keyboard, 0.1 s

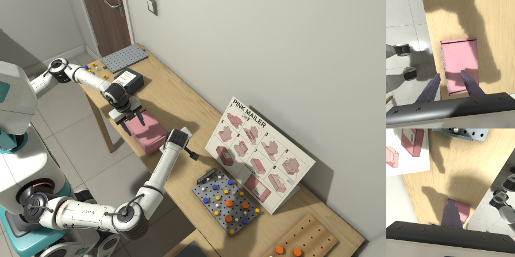R -79 992 683, -11 86 50, -75 26 -61, 0. L -263 1018 797, 13 99 11, 76 -17 62, 66. Base. Camera 1125, 0 79 62, 100 0 0

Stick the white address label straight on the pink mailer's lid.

L> a2 r3 w4 i1
